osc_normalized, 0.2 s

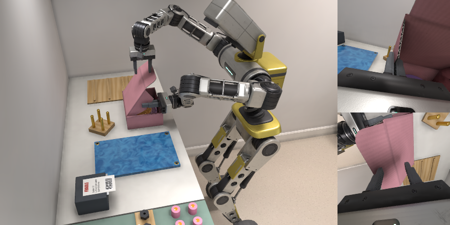R 473 -163 256, 0 -14 -99, 100 -3 1, 54. L 490 -69 127, 100 -1 5, -1 -100 2, 2. Base. Camera 656 1085 934, -19 -78 -59, -97 24 0

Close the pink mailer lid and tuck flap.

[-0.032, 0.002, -0.107, 0.009, -0.029, 0.002, 0.00, 0.000, 0.000, 0.000, 0.000, 0.000, 0.000, 1.00, 0.000, 0.000, 0.000]
